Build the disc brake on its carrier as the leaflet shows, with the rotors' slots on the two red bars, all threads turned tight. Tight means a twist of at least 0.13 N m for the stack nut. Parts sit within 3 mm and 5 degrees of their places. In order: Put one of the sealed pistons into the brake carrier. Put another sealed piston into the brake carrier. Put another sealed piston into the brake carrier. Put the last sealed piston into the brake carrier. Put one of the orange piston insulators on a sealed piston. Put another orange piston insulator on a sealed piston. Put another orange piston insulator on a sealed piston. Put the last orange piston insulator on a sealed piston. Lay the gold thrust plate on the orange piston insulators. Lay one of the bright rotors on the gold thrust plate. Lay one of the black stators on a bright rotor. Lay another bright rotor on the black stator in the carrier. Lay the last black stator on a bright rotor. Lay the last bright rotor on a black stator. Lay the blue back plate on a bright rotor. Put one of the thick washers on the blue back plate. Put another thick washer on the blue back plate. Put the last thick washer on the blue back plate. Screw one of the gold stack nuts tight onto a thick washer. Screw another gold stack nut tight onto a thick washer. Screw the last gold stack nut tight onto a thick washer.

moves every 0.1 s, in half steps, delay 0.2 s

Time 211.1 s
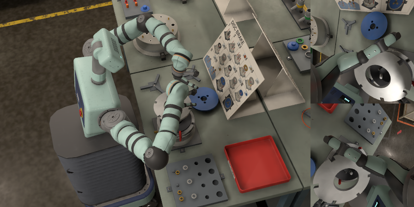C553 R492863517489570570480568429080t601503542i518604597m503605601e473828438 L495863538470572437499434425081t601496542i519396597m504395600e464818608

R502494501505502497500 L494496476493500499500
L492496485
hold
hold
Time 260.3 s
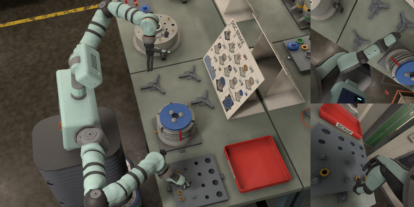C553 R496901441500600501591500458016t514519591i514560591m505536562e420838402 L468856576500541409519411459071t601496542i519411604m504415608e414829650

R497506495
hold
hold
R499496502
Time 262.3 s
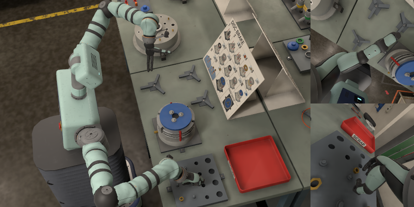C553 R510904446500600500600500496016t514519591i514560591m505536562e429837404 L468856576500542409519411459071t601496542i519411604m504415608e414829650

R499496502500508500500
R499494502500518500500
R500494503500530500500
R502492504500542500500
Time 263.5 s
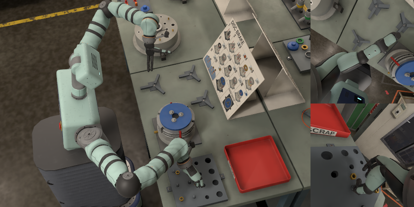C553 R513902447500600501554500416016t514519591i514560591m505536562e449833415 L468856576500542409519411459071t601496542i519411604m504415608e414829650

R500506503497524500500
R499506502500510500500
R498502499500504500500
hold
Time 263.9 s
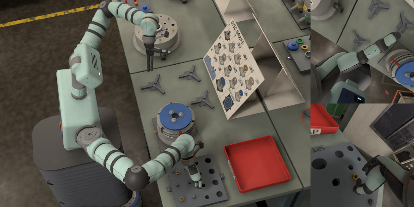C553 R514904448500600500531500405016t514519591i514560591m505536562e456833420 L468856576500542409519411459071t601496542i519411604m504415608e414829650

R497498500
hold
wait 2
R499502502t500501500i500499500
R499510502t500504499i500497499m500500499
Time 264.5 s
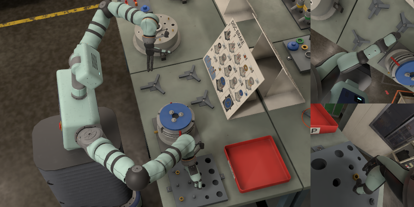C553 R513904448500600500530500405016t514519591i514560591m505536562e457833421 L468856576500541409519411459071t601496542i519411604m504415608e414829650

R497516503t500501500i500499500m500500501
R496520502t500503499i500497499m500500499
R497516500t500499500i500499500m500500501
R498508499t500502499i500497499m500500499
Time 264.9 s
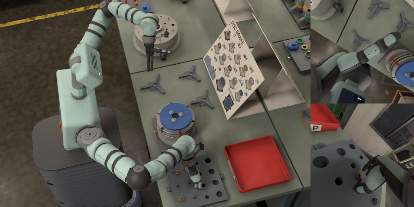C553 R514907448500600500530500405013t514521590i514558591m505536562e458834421 L468856576500541409519411459071t601496542i519411604m504415608e414829650

R497502500t500499501i500501501m500500501
hold
hold
hold
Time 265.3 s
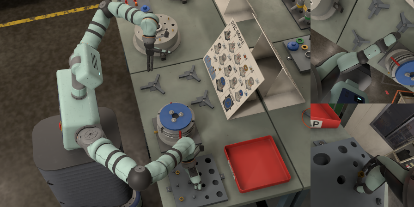C553 R513910448500600500530500405013t514521590i514557591m505536562e459835422 L468856576500541409519411459071t601496542i519411604m504415608e414829650

R499496502500498500500t501505500i501495500
R497498500500496500500
R497498500500494500500i500495500
R498496499500494500500i500495500
R498496499500496500500t500498500i499500500
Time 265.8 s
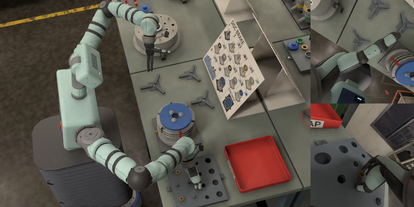C553 R513910448500600500532500405007t515525591i515554591m505536563e459835421 L468856576500541409519411459071t601496542i519411604m504415608e414829650

R497498500501496498500t499499499i500498499m500500499
R497498500501494498500t500502498i501497498m500500497
R497496500500494500500
R497496500500494500500t501504499i501496499m500500497
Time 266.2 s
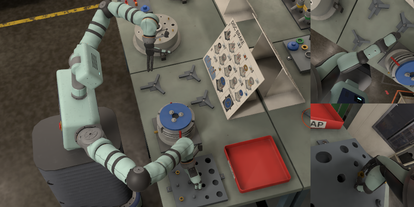C553 R513910448500600500536500407007t514524590i515552591m505536562e458836421 L468856576500541409519411459071t601496542i519411604m504415608e414829650

R499496502500494500500m500500497
R499492502
R497486500i500496499m500500497
R497476500t500504499
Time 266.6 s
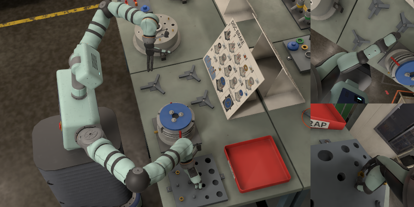C553 R513910448500600500540500408006t515525590i516551591m505536559e457836420 L468856576500541409519411459071t601496542i519411604m504415608e414829650

R497466503500498500500
R493454515500490500500m500501498
R488446529500480500500
R484442549500466500500
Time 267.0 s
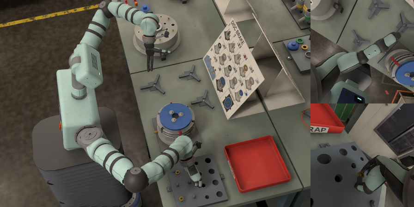C553 R513904449500600500541500409006t515525591i515551592m505536556e456834419 L468856576500541409519411459071t601496542i519411604m504415608e414829650

R478440568500454500500
R472438584499442502500
R470434596500434500500
R466434600502432501500
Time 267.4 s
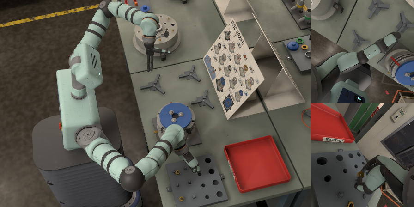C553 R510892461500600500566500425006t515525591i515551592m505537554e453830419 L468856576500541409519411459071t601496542i519411604m504415608e414829650

R466438600502430501500
R467444602500428500500e509476521
R466452606502428501500e515476529
R465466610502424501500e519482530
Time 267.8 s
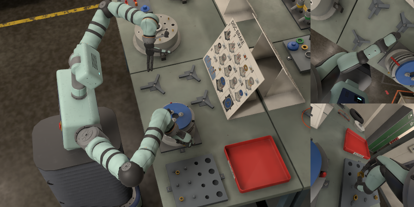C553 R503878483501600499595499469006t515525591i515551592m505537554e452825421 L468856576500541409519411459071t601496542i519411604m504415608e414829650

R464478612502422501500
R464490609502424501500
R467502602503430503500
R473510583504442501500
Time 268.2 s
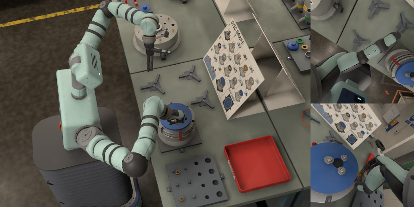C553 R496872507501600499597500525006t514525591i515550592m505537554e456821428 L468856576500541409519411459071t601496542i519411604m504415608e414829650

R479514561504456501500
R487514536502474501500
R493512518502486501500
hold
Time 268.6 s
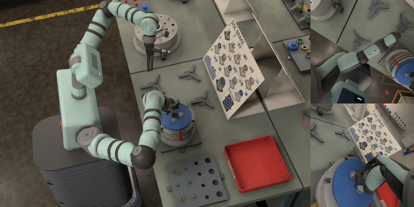C553 R491875524500600499580500560006t514525591i515550592m505537554e463822435 L468856576500541409519411459071t601496542i519411604m504415608e414829650

R497500500
hold
hold
hold
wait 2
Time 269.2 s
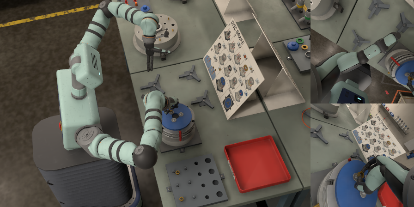C553 R490876525500600500578500563006t514525591i515551592m505537554e465823437 L468856576500541409519411459071t601496542i519411604m504415608e414829650

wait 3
R498502499
R498506499
R500506500
R500508500
R498506499
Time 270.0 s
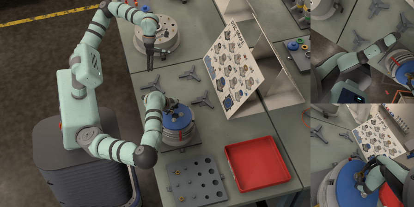C553 R491878525500600500578500563006t514525591i515551592m505537554e465823436 L468856576500541409519411459071t601496542i519411604m504415608e414829650

R498502499501504498500
R498500499501522498500
R497498497500546500500
R497498497499574502500e514468560
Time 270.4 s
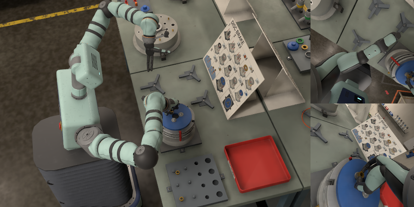C553 R491879525500600500580500560006t514525591i515550592m505537554e466824437 L468856576500541409518411459071t601496542i519411604m504415608e414829650

R497500497500598500500
R496498499498608499500
R496498499498610499500
R498498499498610499500
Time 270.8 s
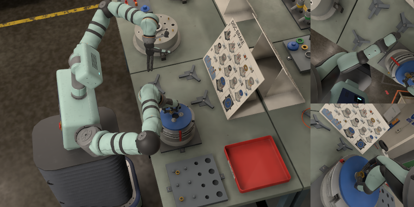C553 R490879525500600501600500504006t515525591i515551592m505537554e468817448 L468856576500541409519411459071t601496542i519411604m504415608e414829650

R497498497500610500500
R496498499500610500500
R496500499500610500500
R496498499500610500500
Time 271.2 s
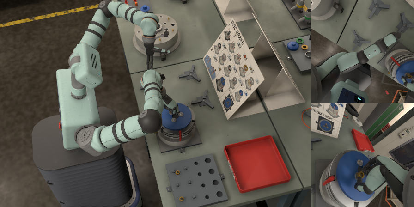C553 R490879525500600501570501428006t514525591i515550592m505537554e470813468 L468856577500541409518411459071t601496542i519411604m504415608e414829650

R497498500499610502500
R497500500499610502500
R497500500500610500500
R497498500500610500500i501495497
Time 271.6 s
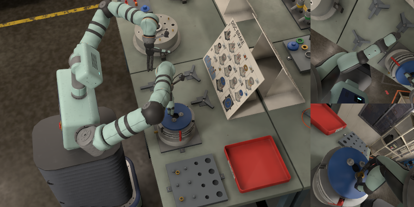C553 R490879525500600500493500400006t514525591i515551592m505537554e472816480 L468856577500541409518411459071t601496542i519411604m504415608e414829650

R498500499502608501500
R498500499503608500500
R500498500502610501500e526574443
R500498500502610501500
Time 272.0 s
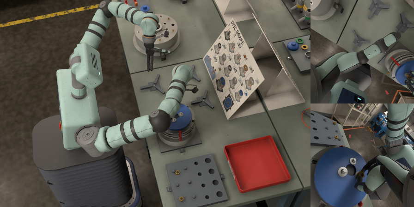C553 R489879526501600500422501438006t514525591i515551592m505537554e478826477 L468856577500541409518411459071t601496542i519411604m504415608e414829650

R498500499502610501500
R500500497502610501500
R501498498503610500500e495578424
R501498498503610500500
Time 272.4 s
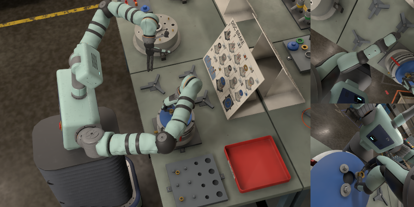C553 R490879526501600499401501516006t514525591i515551591m505537554e482843463 L468856577500541409519411459071t601496542i519411604m504415608e414829650

R500498497504610501500
R500498497503610500500
R500498497503610500500
R500498497503610500500e475516449
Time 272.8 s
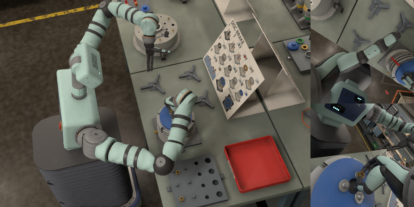C553 R490879526501600499446502584006t514525591i515551591m505537554e479856446 L468856576500541409519411459071t601496542i519411604m504415608e414829650

R500498497503606500500
R500498497503586500500e490506484
R498498499503564497500e509570523
R498498499501538498500e513586537
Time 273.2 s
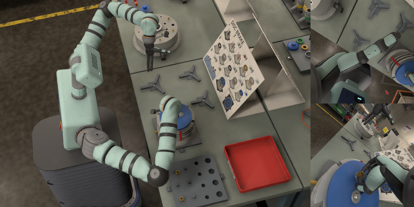C553 R491879526500600499523501597006t514525590i515551591m505537554e474858435 L468856576500541409519411459071t601496542i519411604m504415608e414829650

R498498499502516501500
hold
hold
Rt501503499i501496498e503510505
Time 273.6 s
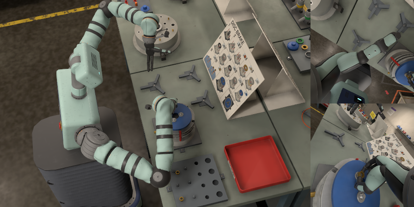C553 R491879525500600500546500589006t514525591i515551591m505537554e475869439 L468856576500541409519411459071t601496542i519411604m504415608e414829650

R498498499500504500500t500501500i500498500
R498498499500506500500t500499500i500501500e502514510
R497496497501504498500t500499500e501514511
R497490500t500498500i500502500e502506507
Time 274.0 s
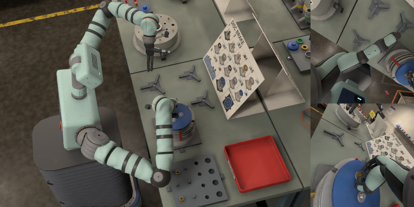C553 R491879525500600500547500588006t515525591i515551591m505537554e476870440 L468856576500541409519411459071t601496542i519411604m504415608e414829650

R497484500t500497500i500502499e503494505
R498474499t499495500i499505500e505484510
R498466499498496499500t499495501i499508500m500499504
R497470500500494500500t499497500m500500505
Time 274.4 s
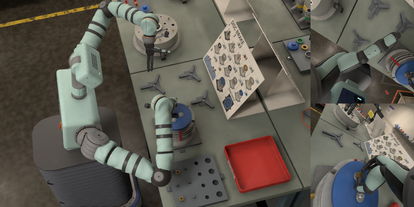C553 R491877525500600500549499587011t514522591i515553591m505537554e476871441 L468856576500541409519411459071t601496542i519411604m504415608e414829650

R497478500500494500500m500500505
R498486499t500500499m500500504
Rm500500503
hold
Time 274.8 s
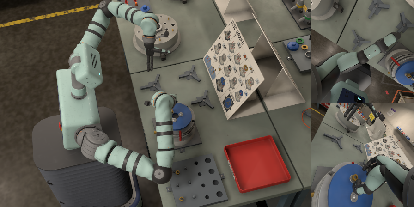C553 R491872526500600500545500589018t513518591i514561591m505537559e477868443 L468856576500541409519411459071t601496542i519411604m504415608e414829650

Rm500500501
Rm500500501
Rt501498503i500503504m500500504
Rt501491511i500512512m499501518
Rt500480514i501522513m498518535
Rt499475509i503521507m499546537
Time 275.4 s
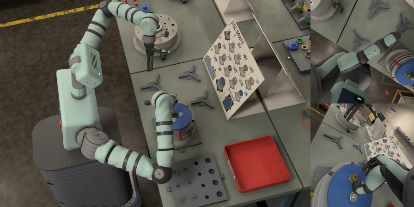C553 R491872525500600500545500589020t514517592i514563594m505536565e477867443 L468856576500541409519411459071t601496542i519411604m504415608e414829650

Ri504515501m499545524
Rt499491499m500533508
Rt499496499m500517500
Rm500508499
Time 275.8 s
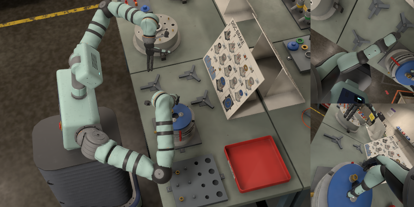C553 R491872525500600500545500589078t513492604i517588604m503578606e477867443 L468856576500541409519411459071t601496542i519411604m504415608e414829650

hold
R496498499500498500500t500507501i500493501m500498500
R493498499500482500500t500511501i500488501m500491500
R491498498500462500500t500513501i500485501m500488500
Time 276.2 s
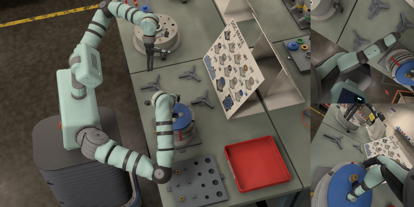C553 R491872525500600500545500589080t512490603i518589604m503589605e477867443 L468856576500541409519411459071t601496542i519411604m504415608e414829650

R493498496500430500500t500512500i500487500m500488500
R495498496500402500500t500512500i500488500m500488500
R498498499500392500500t500512500i500488500m500488500
R500496500500390500500t500513500i500488500m500488500
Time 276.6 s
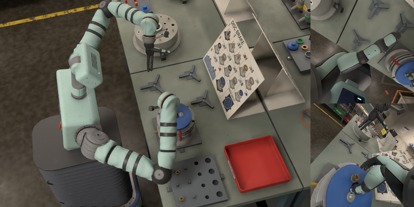C553 R489872525500600500506500600056t513505605i517571605m503576605e477869443 L468856576500541409519411459071t601496542i519411604m504415608e414829650

R500496500500388500500t500510500i500495500m500488500e520456550
R498496499500388500500t500503500i500496500m500495500
R498496499498388499500t500503500m500495500
R498496499500388497500t501506498i500494499m500498499
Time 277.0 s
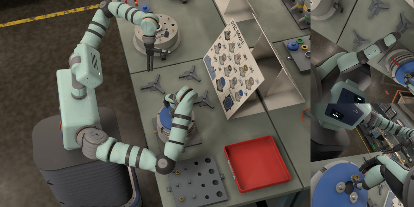C553 R490872525500600500429500570029t513518605i517560605m503561605e481862450 L468856576500542409519411459071t601496542i519411604m504415608e414829650

R498496499500388497500t500501500i500499500m500498500
R499498502498388499500t500506499i500496499m500498499
R499498502498388499500t500498500i500502500m500500501e466368582 Le503502500
R498496499500388497500t500499500e452370580
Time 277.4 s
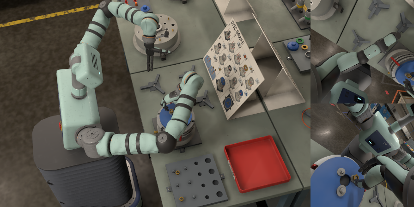C553 R490872525500600501400500492023t513522604i517556605m503558605e482843464 L468856576500541409519411459071t601496542i519411604m504415608e414829650

R501494496498388496500e445394572
R500496497498388496500
R500496497500388497500m500500499
R500498497500386497500
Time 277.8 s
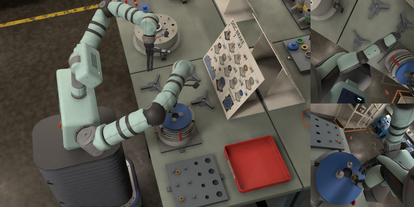C553 R490872525500600501440500420024t513521604i517558605m503559606e474818480 L468856577500541409518411459071t601496542i519411604m504415608e414829650

R500498497500386497500
R497496497498388499500
R496496499498390499500
R497498500501390498500
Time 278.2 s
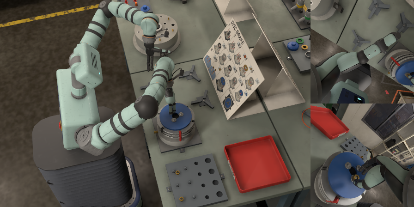C553 R491872526500600500522500402024t513521604i517558605m503558605e467808481 L468856577500541409519411459071t601496542i519411604m504415608e414829650

R496504499501390498500e503508423
R497508497500390500500
R497510497500390500500
R497512497502392501500
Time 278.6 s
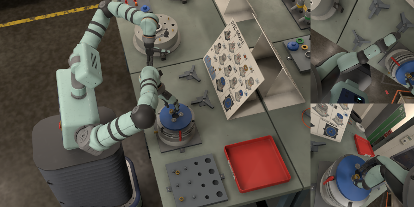C553 R490873526501600500588499453024t513521604i517558605m503558605e465805469 L468856577500541409519411459071t601496542i519411604m504415608e414829650

R497510497502410501500
R498506496502434501500
R498502499502466501500
R498500499502490501500
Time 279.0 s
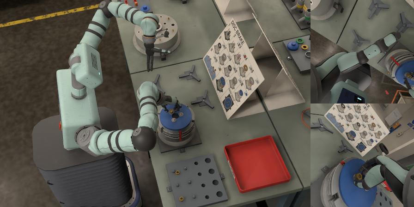C553 R490876526501600499597499525024t513521604i517558605m503558605e465812449 L468856576500541409519411459071t601496542i519411604m504415608e414829650

hold
hold
hold
hold
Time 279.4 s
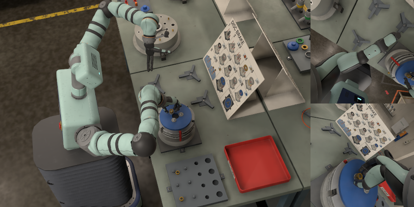C553 R490876526500600500594500535024t513521604i517558605m503558605e464814445 L468856577500541409519411459071t601496542i519411604m504415608e414829650

hold
hold
R498498499
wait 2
R497498497500494500500t500502500i500499500m500498500
R497498497501490498500t500504500i500497500m500496500
R498496499
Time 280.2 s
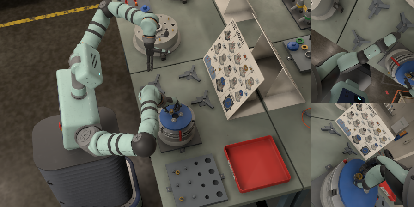C553 R490876526500600500594500535024t513521604i517558605m503558605e464815444 L468856576500541409519411459071t601496542i519411604m504415608e414829650

R498496499500502500500t500503500i500496500m500496500
R498498499500506500500t500503500i500496500m500496500
R499498502500510500500m500496500
R497496500500526500500t500503500i500501500
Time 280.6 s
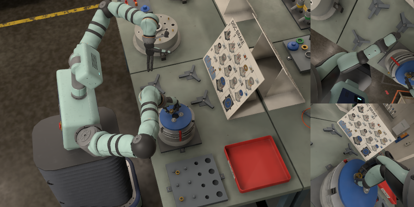C553 R490876525500600500593500537016t513525604i517554605m503554605e464815443 L468856576500541409519411459071t601496542i519411604m504415608e414829650

R498496499500548500500i500499500m500501500
R500498500500576500500t500506498i500496499m500499499
R500498500500600500500t501508497i500494498
R500498500500610500500t502509497i500494498m500498499
